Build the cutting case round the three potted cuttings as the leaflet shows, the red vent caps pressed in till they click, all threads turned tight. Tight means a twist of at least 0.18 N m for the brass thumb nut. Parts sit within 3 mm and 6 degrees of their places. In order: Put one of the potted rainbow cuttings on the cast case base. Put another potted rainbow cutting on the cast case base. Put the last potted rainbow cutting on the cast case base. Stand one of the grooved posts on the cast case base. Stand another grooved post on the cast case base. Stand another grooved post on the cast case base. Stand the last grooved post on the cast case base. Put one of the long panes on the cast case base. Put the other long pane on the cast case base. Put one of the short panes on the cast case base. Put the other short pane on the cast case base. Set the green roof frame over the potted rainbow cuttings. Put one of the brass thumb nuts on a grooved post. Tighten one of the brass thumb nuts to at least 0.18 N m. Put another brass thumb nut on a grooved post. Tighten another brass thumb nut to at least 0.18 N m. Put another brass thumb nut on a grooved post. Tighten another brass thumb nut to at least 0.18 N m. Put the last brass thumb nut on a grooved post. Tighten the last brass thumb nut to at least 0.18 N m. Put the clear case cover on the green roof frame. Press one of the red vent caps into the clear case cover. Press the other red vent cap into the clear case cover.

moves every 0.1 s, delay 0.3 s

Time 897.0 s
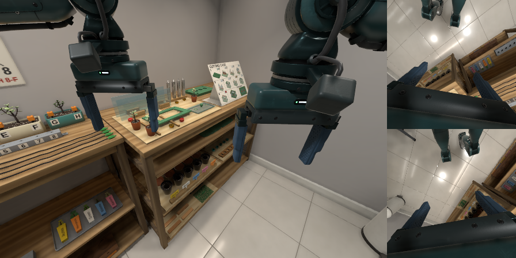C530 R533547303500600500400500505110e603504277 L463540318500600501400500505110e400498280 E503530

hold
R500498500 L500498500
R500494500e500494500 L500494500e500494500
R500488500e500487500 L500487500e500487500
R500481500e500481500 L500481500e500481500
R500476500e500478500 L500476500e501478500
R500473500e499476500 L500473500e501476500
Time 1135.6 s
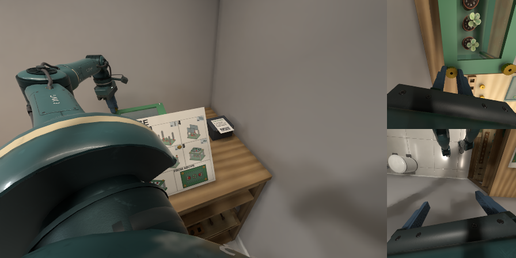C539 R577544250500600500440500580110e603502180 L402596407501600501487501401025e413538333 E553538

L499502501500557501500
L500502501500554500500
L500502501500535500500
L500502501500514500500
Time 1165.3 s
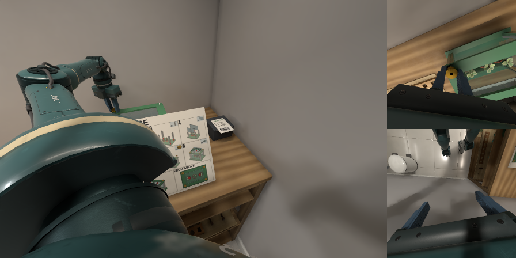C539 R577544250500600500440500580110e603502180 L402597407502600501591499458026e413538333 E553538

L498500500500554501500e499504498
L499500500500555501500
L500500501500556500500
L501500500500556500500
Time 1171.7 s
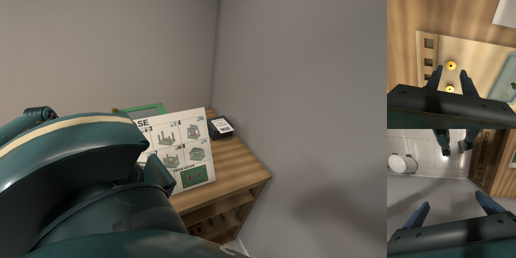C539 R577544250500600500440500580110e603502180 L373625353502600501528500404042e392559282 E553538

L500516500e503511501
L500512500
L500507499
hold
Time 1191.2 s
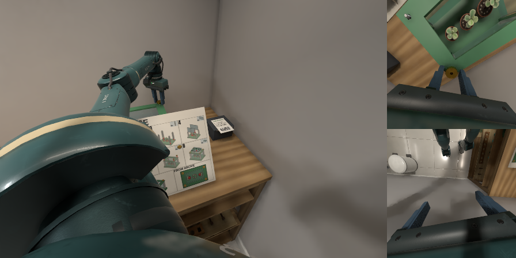C539 R577544250500600500440500580110e603502180 L453596426501600500412501547035e444545352 E553538

hold
hold
L500499500501513500500
L500499500500535500500
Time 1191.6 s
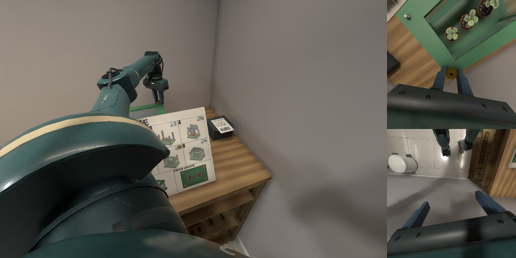C539 R577544250500600500440500580110e603502180 L453596426501600500412501547026e444545352 E553538

L500500500500551500500
L500500501500556500500
L500500500500557500500
L500500500500557500500
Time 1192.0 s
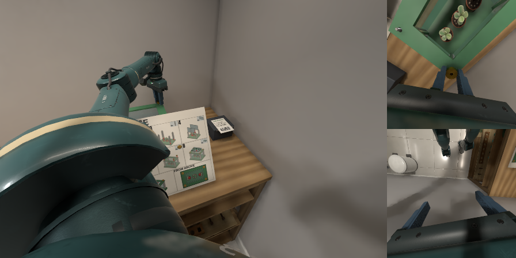C539 R577544250500600500440500580110e603502180 L453596426501600500439500579026e444545351 E553538

L500500500500558500500
L500500501500558500500
L500500501500557500500
L500500500500557500500e499496501
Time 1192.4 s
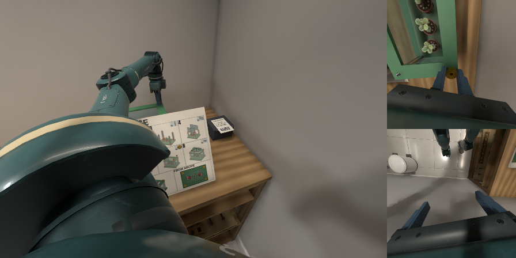C539 R577544250500600500440500580110e603502180 L453596426501600501516499599026e443545351 E553538

L500500500500558500500
L500500500500558500500
L500500500500557501500
L500500500500557501500
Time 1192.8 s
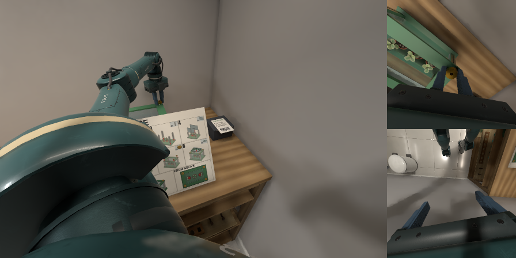C539 R577545250500600500440500580110e603502180 L453597426501600501583499556026e444545351 E553538

L500500500500558501500
L500500500500558501500
L500500500500558501500
L500500500500557501500
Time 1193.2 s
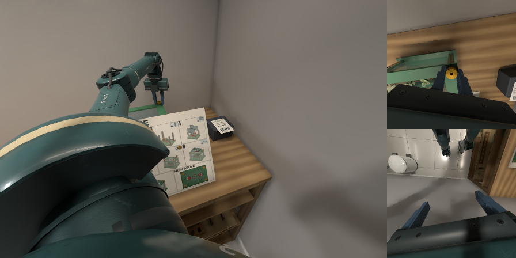C539 R577545250500600500440500580110e603502180 L453597426501600501597499477026e444545351 E553538

L500500500500557501500
L500500500500557501500
L500500500500558500500
L500500500500558500500
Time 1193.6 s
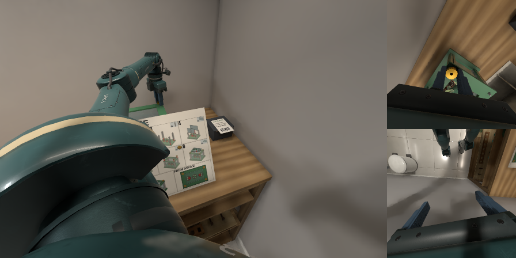C539 R577545250500600500440500580110e603502180 L453597426501600500550500413026e444545351 E553538

L500500500500558500500
L500500500500557500500
L500500500500557500500
L500500500500558500500
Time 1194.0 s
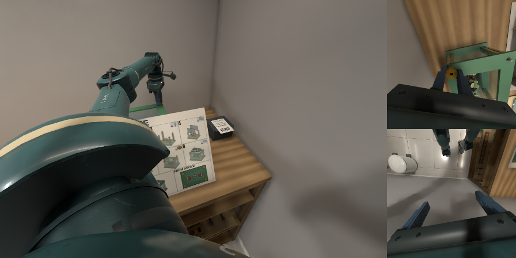C539 R577545250500600500440500580110e603502180 L453597426501600500461501408026e444545352 E553538

L500500500500558500500
L500500500500557500500
L500500500500545500500
L500500501500524500500
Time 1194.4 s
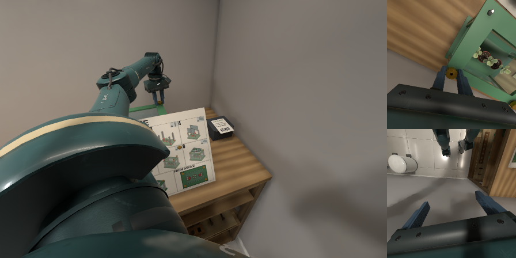C539 R577545250500600500440500580110e603502180 L453597426501600500410501457026e444545351 E553538

hold
hold
L500500500
hold
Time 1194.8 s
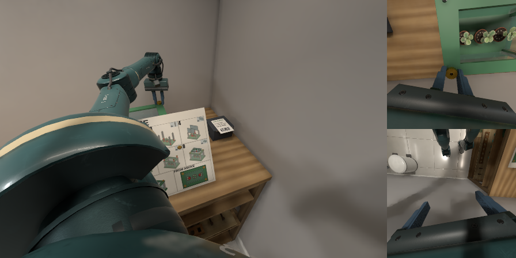C539 R577545250500600500440500580110e603502180 L453597426501600500400501497026e444545352 E553538

hold
L500500500500500500510
hold
hold
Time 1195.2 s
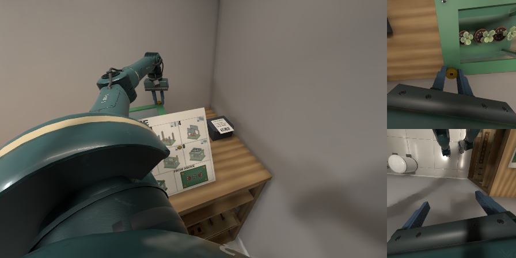C539 R577545250500600500440500580110e603502180 L453597426501600500400501496026e444545352 E553538

hold
L500500500501487500500
L500500500501466500500
L500500500500449500500
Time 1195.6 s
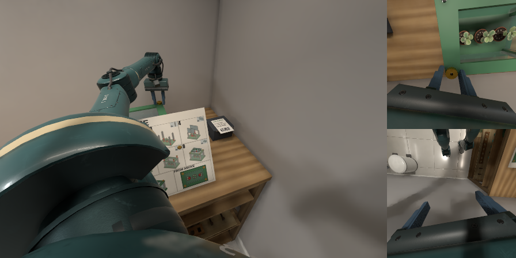C539 R577545250500600500440500580110e603502180 L453597426501600500400501497036e444545352 E553538

L500500500500443500500
L501500501500443500500
L500500500500443499500
L500500500501442499500
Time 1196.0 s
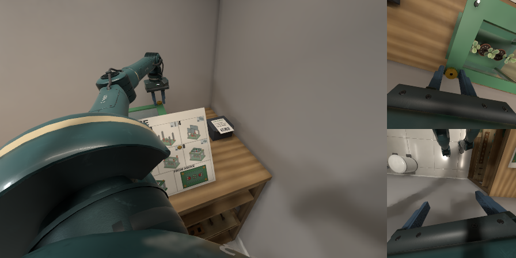C539 R577545250500600500440500580110e603502180 L453597426501600501421501439036e444546351 E553538

L500500500501442500500
L500500501500443500500
L500500500500443500500
L500500500500442500500e499497501
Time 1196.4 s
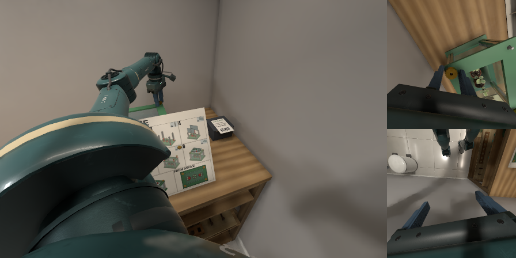C539 R577545250500600500440500580110e603502180 L453597426501600501490501400036e443546351 E553538

L500500500500442500500
L499499501500442499500
L500500500500443500500
L500500500500443500500
